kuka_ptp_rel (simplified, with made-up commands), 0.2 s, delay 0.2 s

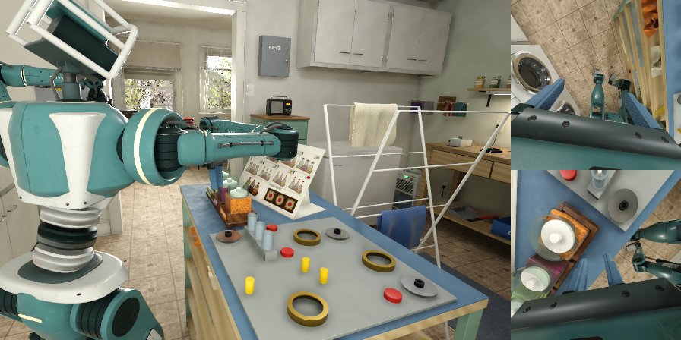R joints 90 55 -86 122 -90 100 -16, 377 -226 153, -1 -11 -99, -99 12 0, 29. L joints 144 53 -121 120 -57 88 -122, 352 221 287, 0 0 -100, 0 -100 0, 110. Torso joints 425. Base. Camera -549 -591 469, 94 23 -25, 25 -97 3

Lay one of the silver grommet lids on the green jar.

R: PTP_REL {A1 -2.19, A2 6.71, A3 -3.41, A4 3.94, A5 -2.71, A6 -1.88, A7 9.34}
L: PTP_REL {A1 0.13, A2 0.00, A3 0.08, A4 -0.16, A5 0.16, A6 0.20, A7 -0.10}
SET_torso({t1 -1.6})
